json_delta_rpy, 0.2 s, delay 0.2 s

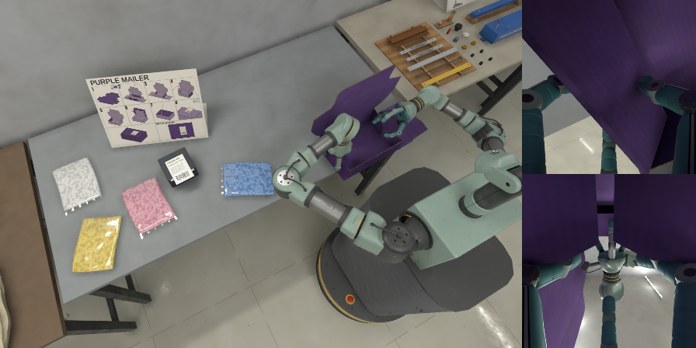R 452 -120 911, -4 98 -17, -87 5 50, 71, tips 0 -44 146, 37 21 146, -38 22 147. L 435 106 852, 1 -8 -100, 4 -100 8, 74, tips 0 45 146, 39 -22 146, -39 -22 147. Base. Camera 26 657 1978, 39 -20 -90, -46 -89 0

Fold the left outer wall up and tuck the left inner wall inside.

{"right": {"position": {"x": -0.1, "y": 0.4, "z": 0.1}, "grip": 0.60}, "left": {"position": {"x": 0.6, "y": 4.2, "z": -5.9}, "grip": 0.51}}
